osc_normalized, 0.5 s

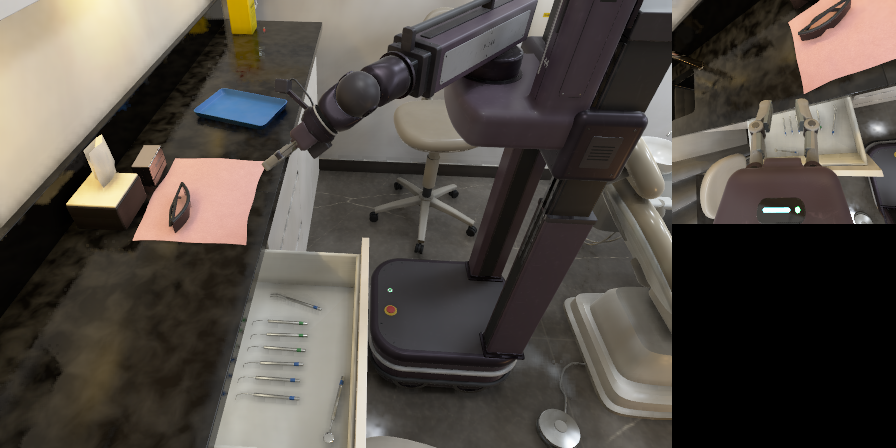R 510 412 463, 77 16 -62, -13 -91 -40, 26. Camera 353 1057 914, 5 -73 -68, -100 -7 0

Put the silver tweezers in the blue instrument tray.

[-0.001, -0.001, -0.309, 0.000, 0.000, 0.000, 0.26]
